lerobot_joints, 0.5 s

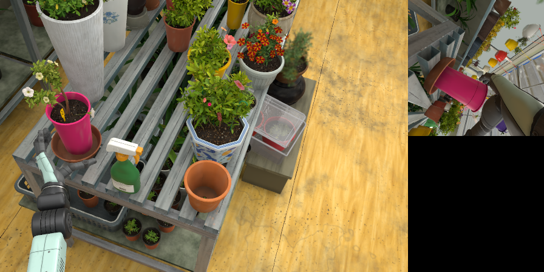R joints -26 84 -75 80 -103 11 99, 703 -329 143, 2 -100 -9, 100 2 5, 96, tips 15 -26 115, 21 119 115, 4 121 117, -12 121 113, -28 117 92. Camera 172 61 1053, 22 -55 -81, -88 -48 8
{"j1.pos": -26.1, "j2.pos": 83.8, "j3.pos": -74.9, "j4.pos": 80.4, "j5.pos": -102.6, "j6.pos": 11.1, "j7.pos": 99.0, "grip.pos": 100, "thumb_x.pos": 15.1, "thumb_y.pos": -26.3, "thumb_z.pos": 114.8, "index_x.pos": 21.2, "index_y.pos": 119.5, "index_z.pos": 115.4, "middle_x.pos": 4.4, "middle_y.pos": 120.7, "middle_z.pos": 116.8, "ring_x.pos": -12.0, "ring_y.pos": 120.8, "ring_z.pos": 112.6, "little_x.pos": -28.4, "little_y.pos": 117.4, "little_z.pos": 92.0}

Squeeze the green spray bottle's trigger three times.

{"j1.pos": -28.6, "j2.pos": 62.4, "j3.pos": -61.6, "j4.pos": 106.3, "j5.pos": -143.1, "j6.pos": 36.4, "j7.pos": 130.1, "grip.pos": 100, "thumb_x.pos": 15.3, "thumb_y.pos": -26.6, "thumb_z.pos": 114.5, "index_x.pos": 21.3, "index_y.pos": 120.2, "index_z.pos": 115.6, "middle_x.pos": 4.5, "middle_y.pos": 120.1, "middle_z.pos": 116.5, "ring_x.pos": -11.9, "ring_y.pos": 120.9, "ring_z.pos": 112.5, "little_x.pos": -28.5, "little_y.pos": 117.9, "little_z.pos": 91.4}
